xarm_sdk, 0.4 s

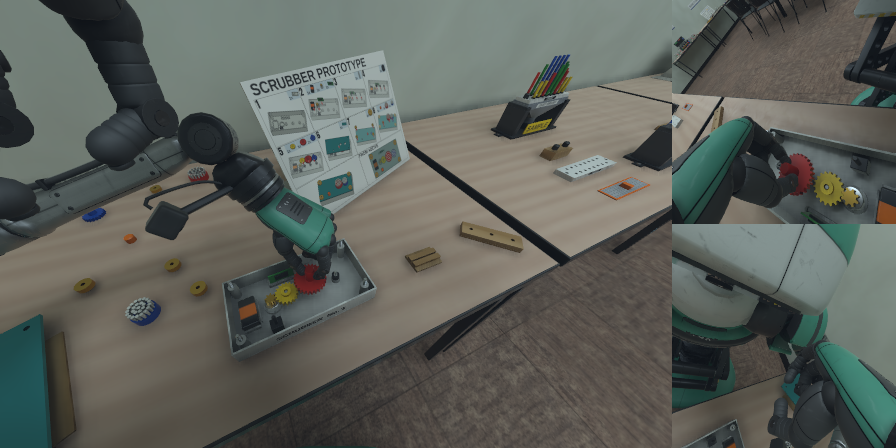R 318 106 314, -1 0 -100, -91 41 1, 10, tips 18 29 106, 17 65 108, 6 43 74, -10 40 66, -22 39 60. L 438 42 64, 0 0 -100, 29 96 0, 4, tips 16 -34 124, 16 -60 125, 6 -45 63, -10 -42 56, -22 -41 51. Base. Head 0 26. Camera 243 0 372, 70 0 -72, 0 -100 0
right.set_servo_cartesian([318.1, 105.9, 313.6, 179.5, -0.1, -114.4])
right.set_gripper_position(88)
right.move_thumb(17.7, 29.1, 106.4)
right.move_index(17.4, 65.0, 107.9)
right.move_middle(6.5, 43.1, 73.8)
right.move_ring(-9.7, 40.2, 65.7)
right.move_little(-21.7, 38.7, 59.5)
left.set_servo_cartesian([437.8, 42.2, 63.5, -180.0, -0.3, 162.9])
left.set_gripper_position(32)
left.move_thumb(16.0, -33.9, 124.0)
left.move_index(16.4, -59.9, 125.4)
left.move_middle(6.5, -45.1, 62.9)
left.move_ring(-10.3, -42.0, 56.0)
left.move_little(-21.8, -41.4, 51.2)
base.move(0.0, 0.0, 0.0)
head.move(0.0, 25.6)

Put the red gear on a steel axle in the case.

right.move_thumb(17.6, 29.5, 106.4)
right.move_index(17.3, 64.8, 107.8)
right.move_middle(6.4, 43.2, 73.4)
right.move_ring(-10.0, 40.7, 65.6)
right.move_little(-21.5, 38.7, 59.5)
left.set_servo_cartesian([438.5, 41.1, 57.9, -179.9, -0.2, 166.3])
left.set_gripper_position(0)
left.move_thumb(17.3, -41.9, 121.5)
left.move_index(17.4, -51.9, 122.9)
left.move_middle(6.5, -45.1, 62.8)
left.move_ring(-10.6, -42.3, 55.6)
left.move_little(-21.2, -40.7, 51.4)
base.move(-0.1, -0.1, 0.0)
